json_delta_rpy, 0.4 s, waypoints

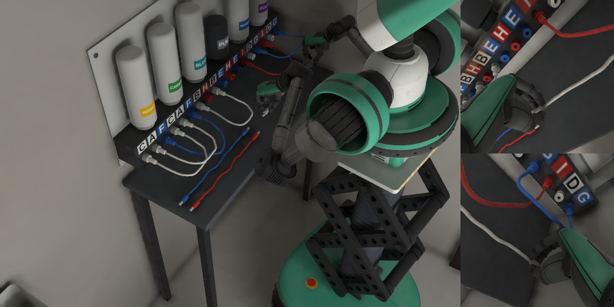R 480 -318 70, 4 -11 -99, 99 15 2, 6, tips 15 35 124, 24 55 126, 6 57 126, -10 41 58, -22 41 52. L 429 7 74, 0 10 -99, -99 -15 -2, 7, tips 15 -35 124, 24 -56 125, 6 -57 125, -10 -41 58, -22 -41 52. Base. Camera -391 1025 1241, 48 -49 -73, -73 -68 -3

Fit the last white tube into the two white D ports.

{"right": {"position": {"x": 0.3, "y": -0.4, "z": -0.1}, "rotation": {"roll": 0.0, "pitch": 0.2, "yaw": 0.0}, "grip": 0.00, "thumb": {"thumb_x": 2.0, "thumb_y": 21.5, "thumb_z": -7.9}, "index": {"index_x": -2.6, "index_y": -11.2, "index_z": -4.5}, "middle": {"middle_x": 0.0, "middle_y": -12.0, "middle_z": -6.0}, "ring": {"ring_x": -0.9, "ring_y": 1.6, "ring_z": -2.2}, "little": {"little_x": 0.0, "little_y": 0.8, "little_z": -1.7}}, "left": {"position": {"x": 0.2, "y": -0.1, "z": -0.6}, "rotation": {"roll": 0.2, "pitch": -0.1, "yaw": -0.1}, "grip": 0.00, "thumb": {"thumb_x": 2.2, "thumb_y": -20.0, "thumb_z": -8.0}, "index": {"index_x": -2.1, "index_y": 9.1, "index_z": -3.7}, "middle": {"middle_x": -0.2, "middle_y": 10.2, "middle_z": -4.9}, "ring": {"ring_x": -0.9, "ring_y": -1.6, "ring_z": -2.2}, "little": {"little_x": 0.2, "little_y": -0.4, "little_z": -0.8}}, "base": {"forward": 0.0, "left": -0.1, "turn_left": 0.0}}
